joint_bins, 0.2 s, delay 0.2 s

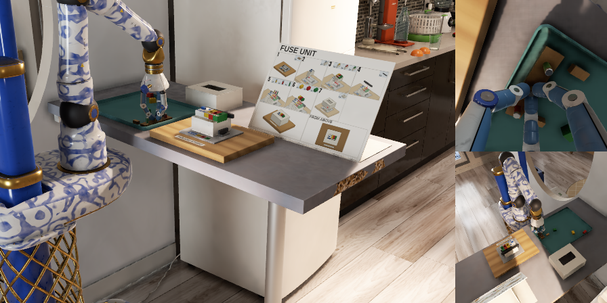R joints -21 -5 -21 132 -2 53 -88, 348 -5 31, 0 0 -100, 1 100 0, 5, tips 0 -11 147, 9 5 147, -9 5 147. Torso joints 530. Base. Camera -803 -1394 614, 68 63 -37, 68 -73 1

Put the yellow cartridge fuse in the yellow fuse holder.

128 125 128 125 127 134 129 0 128 128 128 128 128 128 128 128 128 128 128 128 128
